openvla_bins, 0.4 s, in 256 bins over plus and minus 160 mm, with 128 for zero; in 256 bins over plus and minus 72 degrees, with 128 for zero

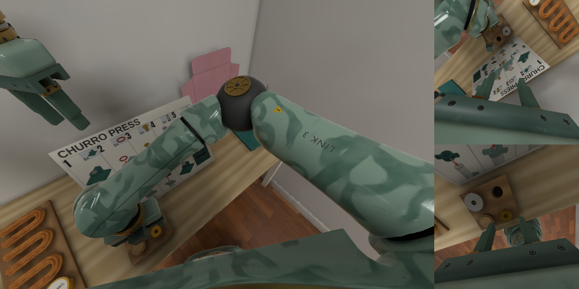R -187 236 407, 1 63 78, 86 -41 32, 50. L -275 -45 264, 0 63 78, -97 -18 14, 48. Base. Camera 1368, 0 -62 -78

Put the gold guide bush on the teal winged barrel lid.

127 130 131 128 128 127 117 128 128 128 128 128 128 112 128 128 128
